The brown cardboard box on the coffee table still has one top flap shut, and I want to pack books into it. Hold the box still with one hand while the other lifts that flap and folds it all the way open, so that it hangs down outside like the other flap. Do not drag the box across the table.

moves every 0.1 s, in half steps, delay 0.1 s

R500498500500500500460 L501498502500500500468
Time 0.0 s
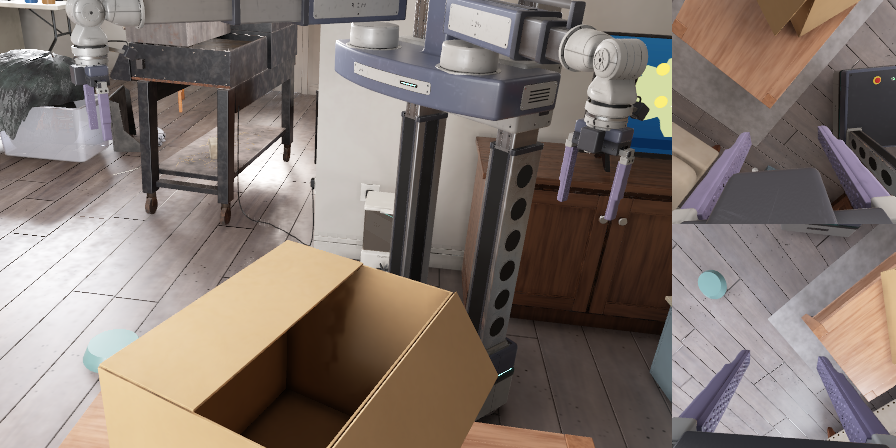C525 R379602568500600500560500420080e399540583 L611602493500600500440500580080e604540517

R503498491500496500460 L494498500501502502500
R511498476503490501460 L486498496501506504500
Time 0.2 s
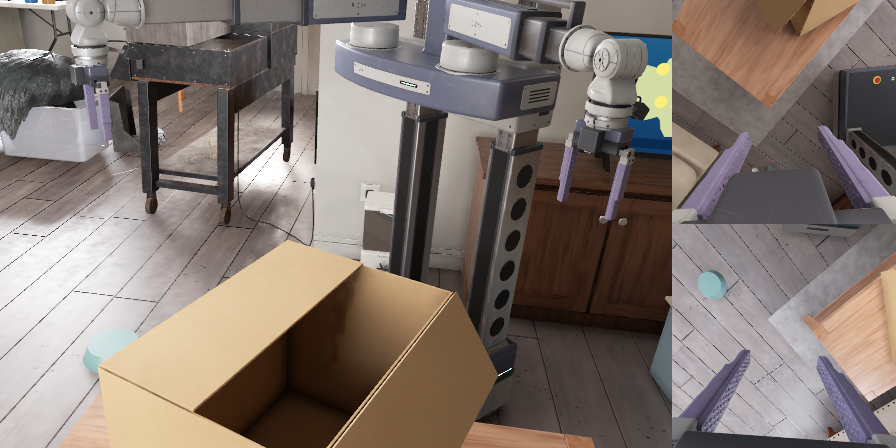C525 R379602568500600500560500420080e399540583 L611602493500600500440500580080e604540517

R522498455506480505500 L474498491500510508500
R531498438506474506500 L465498490501514510500
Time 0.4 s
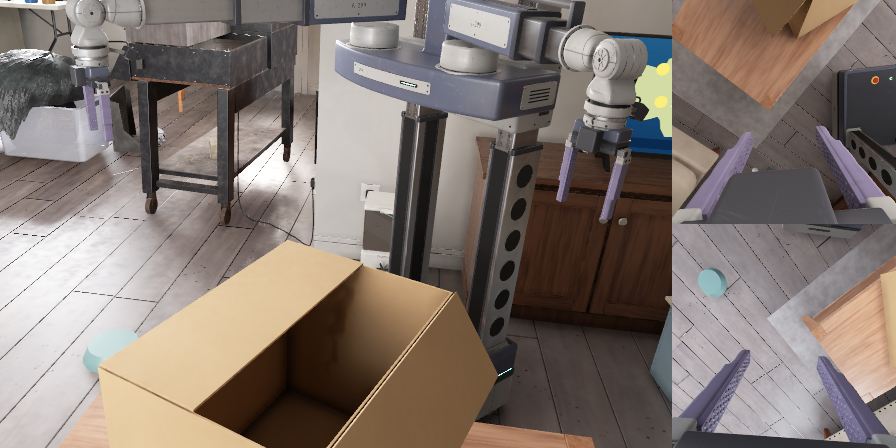C525 R381602564499600502565502424071e401540578 L608602492498600501443498582066e603540516

R541498422507468508460 L457496490502516512500
R546496414509464508460 L453496490502520514500
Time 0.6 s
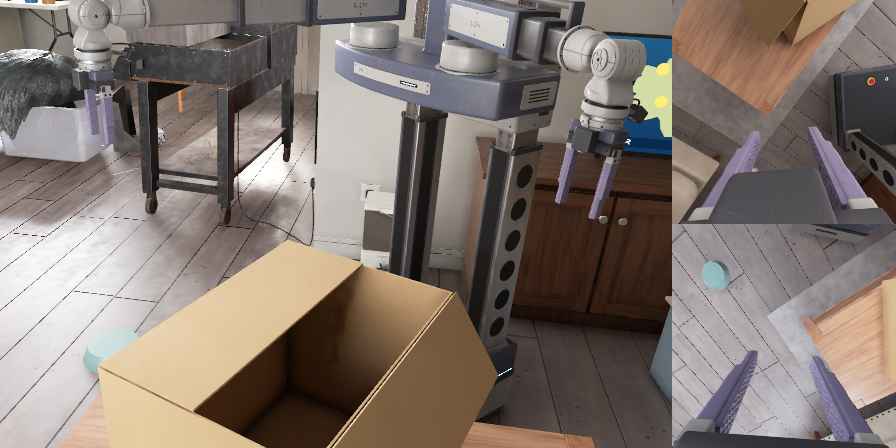C525 R386602555495600504574506433049e405540571 L603602491493600502448495586048e602540515

R553496408509460508460 L448494489501522516500
R557496407509460508460 L448494489501522516500
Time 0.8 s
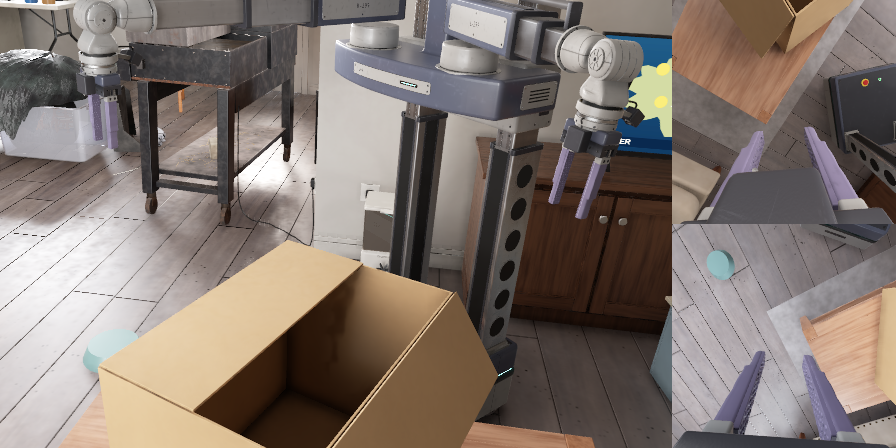C525 R389602548493600506580509441035e411540562 L600602490489599503454492588048e601540513

R561496407509460508465 L449492491501520516500
R562494409509462508500 L449492491500520515500
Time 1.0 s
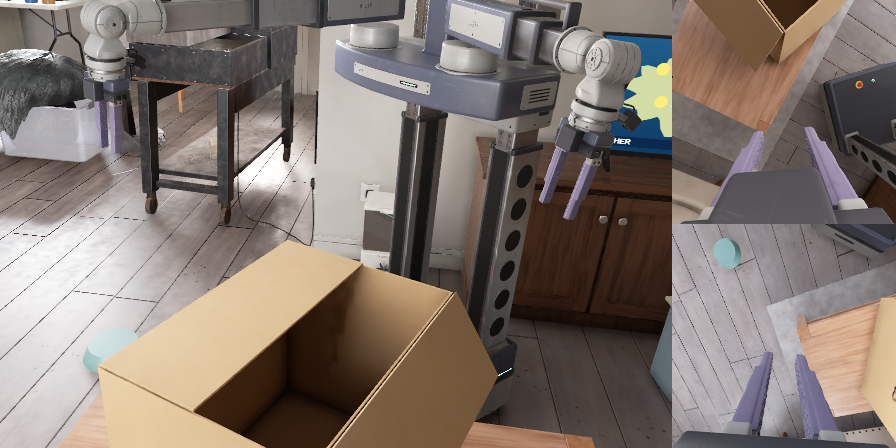C525 R397602536488599509589514456013e418540552 L594601489483598504462489592048e600540511

R566494410509462508500 L449490491500522515500
R570494411509460510500 L447490492501522516500
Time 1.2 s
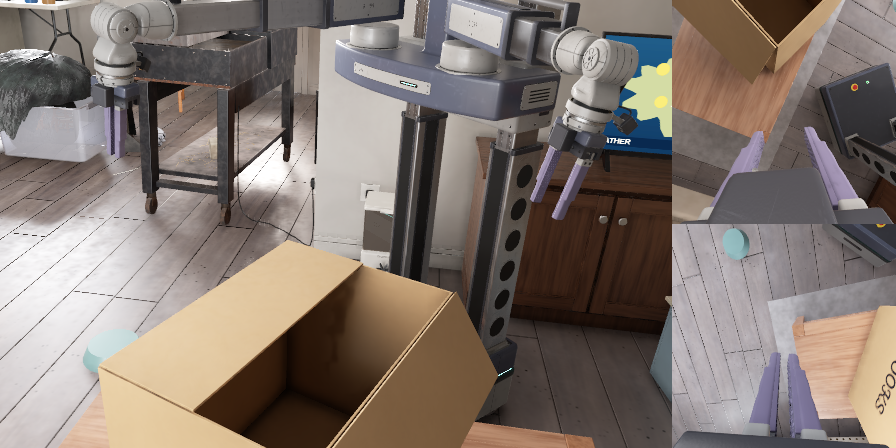C525 R403601527485598510593518468000e426539544 L589601488479597506470487594048e598539509

R573492412509460510500 L450488493501520516500
R575492413509460510500 L450488495501520516500
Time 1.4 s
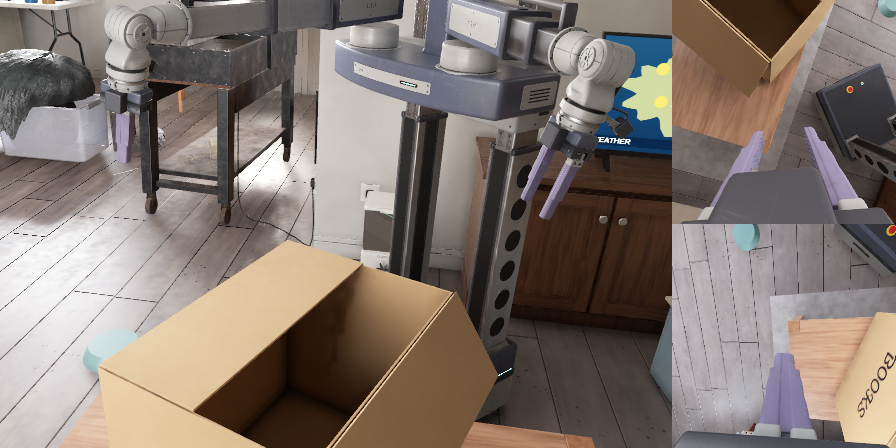C525 R410601519480597511596522482000e434540535 L584600487474596508477485596048e596540507

R577492417509462508500 L450488495498522515500
R580492420509462508500 L450488495499522517500
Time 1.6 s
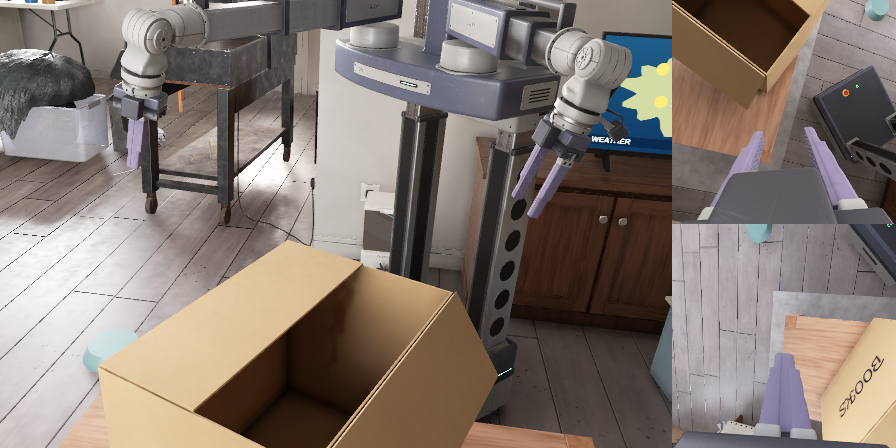C525 R418600511476596511597525495000e443539528 L579599486470595510485485598048e595539505

R582492422509462508500 L451486497499522517500
R585490423509462510500 L451486499499520517500
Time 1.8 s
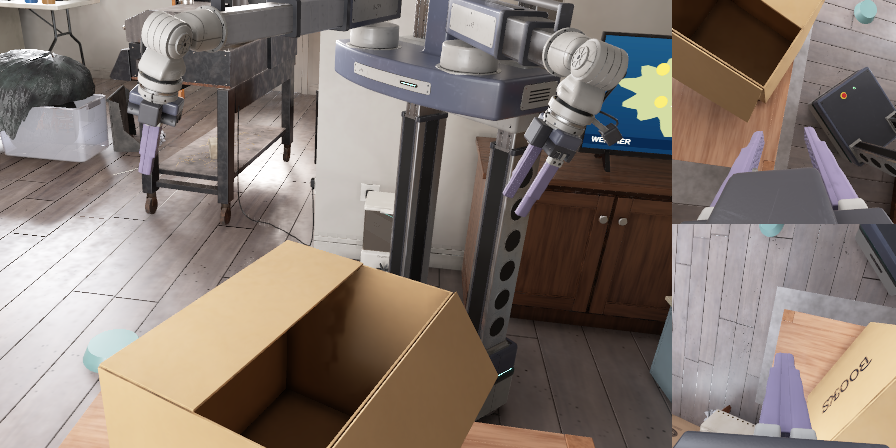C525 R426599503472595511596528508000e452540521 L574598486465593512493484598048e593540503

R586488427509464510500 L451484499498520515500
R589488428509464510500 L451484499498520515500
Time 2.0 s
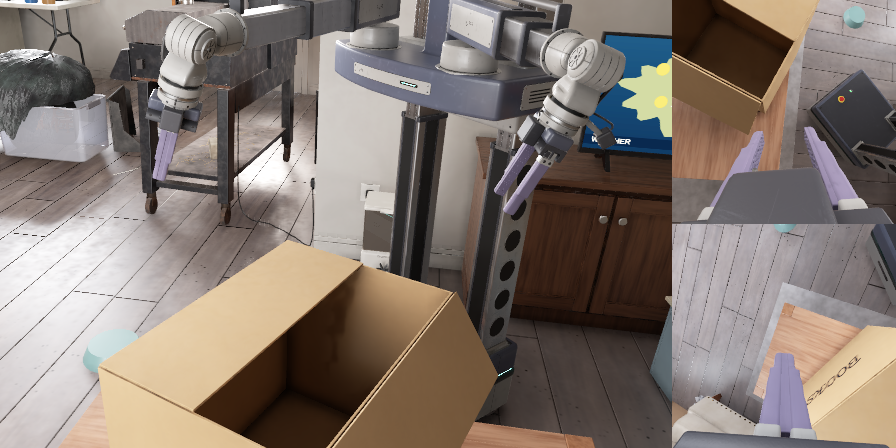C525 R432599497468594510594530517000e461540514 L571597485462592514498484599048e591540502

R592488431509464508500 L451482499499520517500
R592488433509464508500 L452482500499520517500
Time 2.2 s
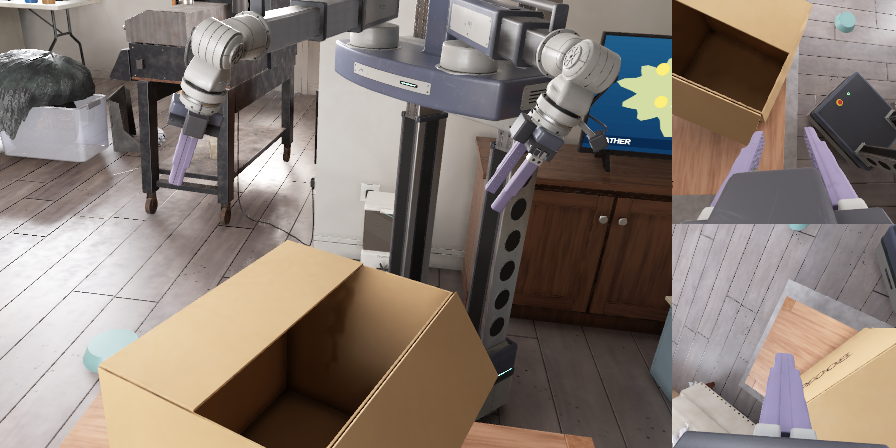C525 R443598489463593509589532533000e471540508 L565595485457589517508485599048e589540500

R593488437507466508500 L454482502499520517500
R596488438507466510500 L454482502497522518500
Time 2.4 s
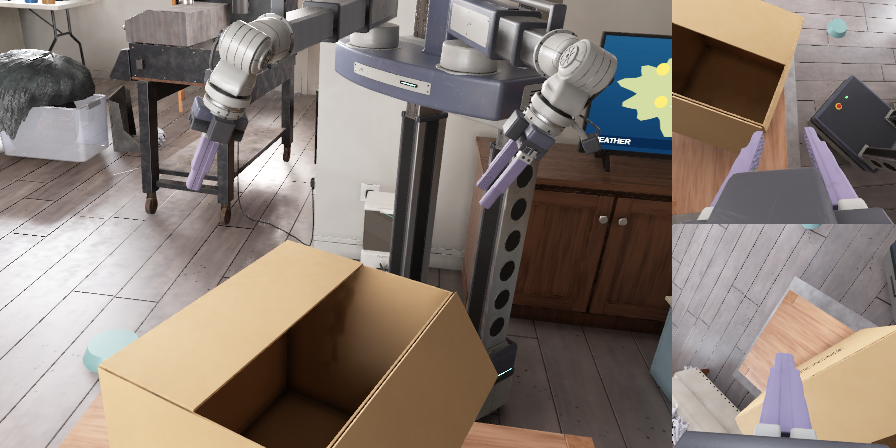C525 R450597484460591508585533541000e481539504 L562594485455587519513486598048e588539499

R599488442507466510500 L454482500497520518500
R600486444509466510500 L454480502497520518500
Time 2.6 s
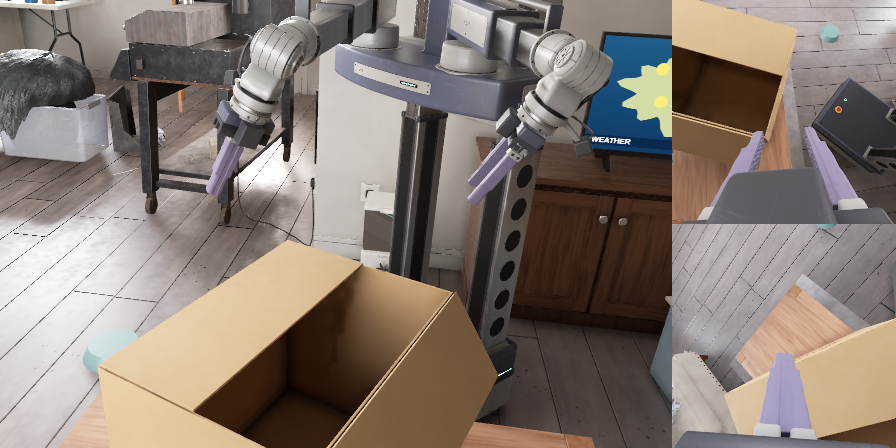C525 R459596478456590505579535551000e492540499 L558593485451585521521488597048e586540497

R603486447509466510500 L454480502497520518500
R603486449509468510500 L455478504497520518500
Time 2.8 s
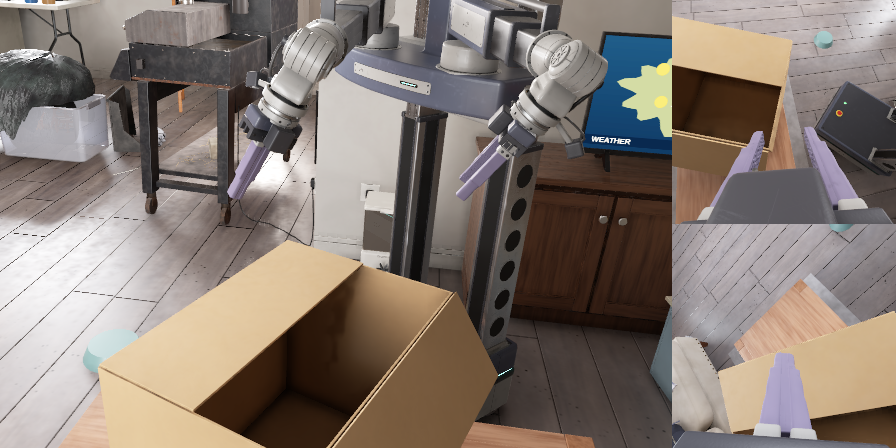C525 R472595471452588503569536563000e502540496 L552591485448582525530491595048e584540495

R605486452507468510500 L457478503499520517500
R605486454507468510500 L458478505497520518500
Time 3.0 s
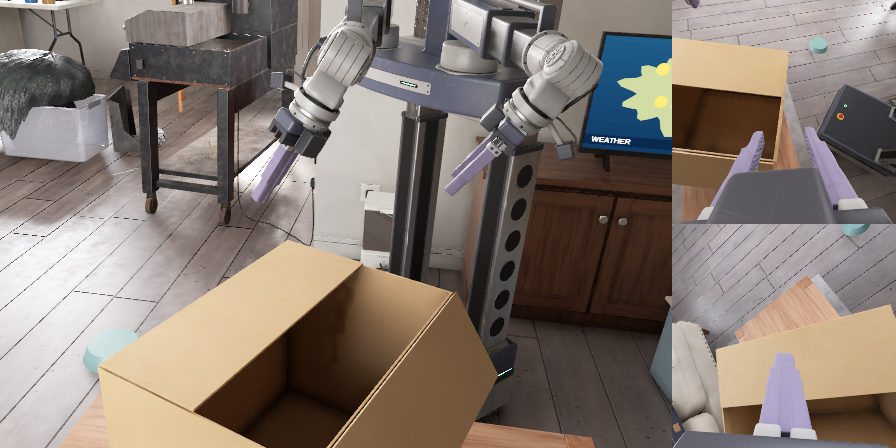C525 R479594467450586501563536569000e513540492 L549590485445579527535492593048e582540494

R601486460507470510500 L461480504497518516500
R594486466507472510500 L462480506497516516500
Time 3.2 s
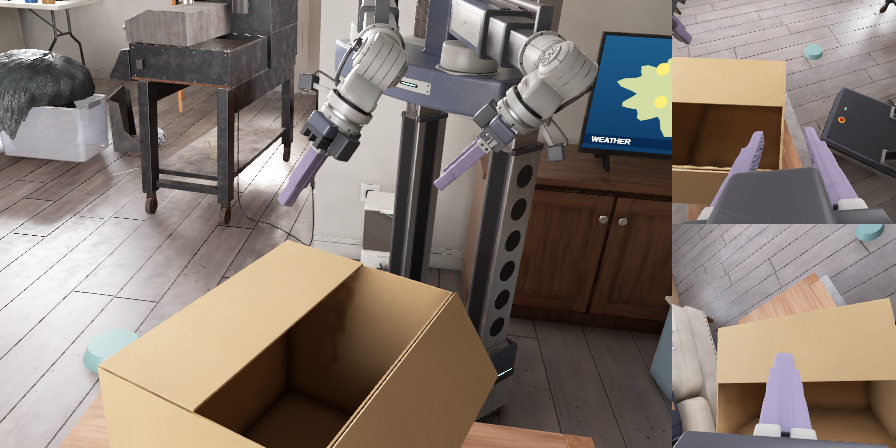C525 R490593463447585497554536576000e523540490 L545588485443577530542495591048e580540492

R580488473507476508500 L468482506498514513500
R563490480504482507500 L476484503499512511500
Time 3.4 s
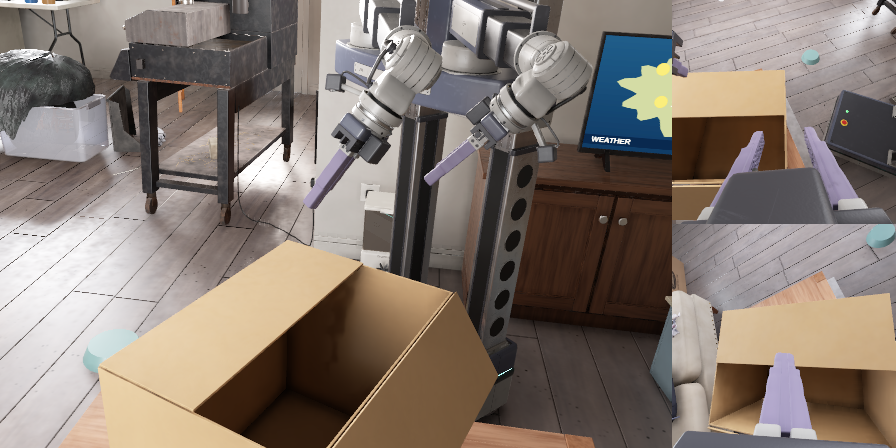C525 R499592460444583494544536582000e532540489 L541586486441574533547499588048e578540491

R540492487501488504500 L484488503498508507500
hold
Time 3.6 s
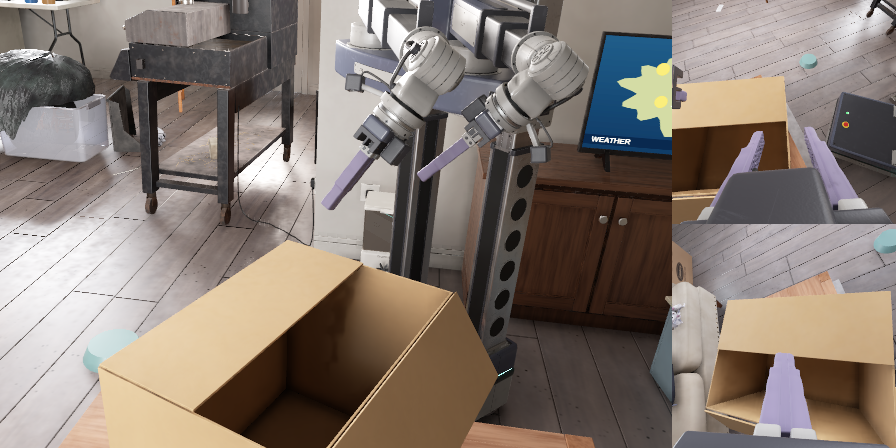C525 R503591458443582493541536584000e537540488 L540585486440573534549500587048e577540490

hold
hold
